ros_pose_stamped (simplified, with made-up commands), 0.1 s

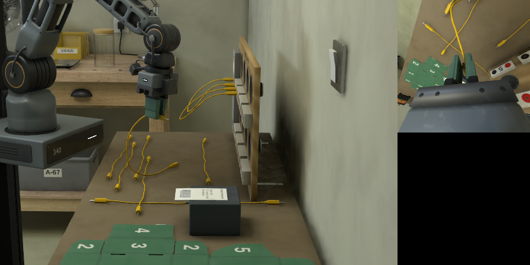R 500 -64 206, -8 -6 -99, 24 97 -8, 11. Base. Camera 1282 -1488 568, -41 88 -25, 91 42 1
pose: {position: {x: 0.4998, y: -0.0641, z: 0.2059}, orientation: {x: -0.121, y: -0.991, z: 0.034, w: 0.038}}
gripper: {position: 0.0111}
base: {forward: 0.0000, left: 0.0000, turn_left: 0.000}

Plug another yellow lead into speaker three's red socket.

pose: {position: {x: 0.5098, y: -0.0040, z: 0.2063}, orientation: {x: -0.022, y: -0.999, z: 0.018, w: 0.034}}
gripper: {position: 0.0004}
base: {forward: 0.0001, left: 0.0000, turn_left: 0.000}
